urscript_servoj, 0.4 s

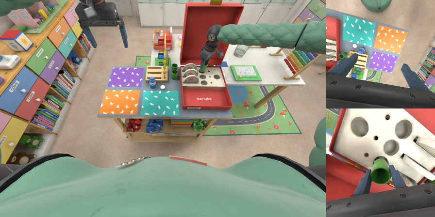R joints 88 47 -108 95 87 -70 4, 811 -281 855, 0 1 -100, -70 71 1, 43. L joints 92 56 -78 130 -81 100 -105, 579 202 1163, 0 0 -100, 0 100 0, 110. Torso joints 715. Base. Head 0 60. Camera 130 0 1456, 49 0 -87, 0 -100 0
servoj([1.5301, 0.8183, -1.8801, 1.6582, 1.5098, -1.2281, 0.0774]) # right
rq_move(155) # right
servoj([1.6049, 0.9690, -1.3560, 2.2670, -1.4098, 1.7408, -1.8280]) # left
rq_move(0) # left
set_torso([0.715])
set_base([0.000, 0.000, 0.0000])
set_head([-0.0002, 1.0513])

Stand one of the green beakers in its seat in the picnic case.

servoj([1.5206, 0.8185, -1.8856, 1.6634, 1.4875, -1.2185, 0.0899]) # right
rq_move(161) # right
set_base([0.000, 0.000, -0.0002])
